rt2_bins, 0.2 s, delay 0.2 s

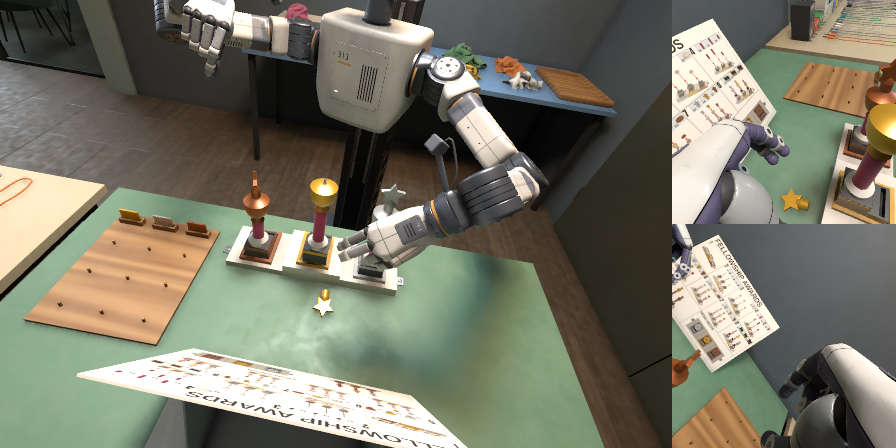R 538 -129 1171, 40 -3 -92, 75 58 31, 22, tips 15 21 124, 15 73 126, 6 43 74, -10 40 66, -21 39 59. L 605 256 991, -29 -45 -85, -87 49 4, 73, tips 15 -4 125, 24 -92 126, 6 -91 125, -10 -40 66, -21 -39 59. Base. Camera 1009 351 1417, -67 -26 -69, -46 88 12

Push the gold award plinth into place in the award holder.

0 128 128 128 128 128 128 197 128 128 128 128 128 128 128 128 128 128 128 128 128 128 128 136 113 108 115 133 102 67 128 137 128 128 125 128 128 125 128 128 128 131 128 128 130 128 128 128
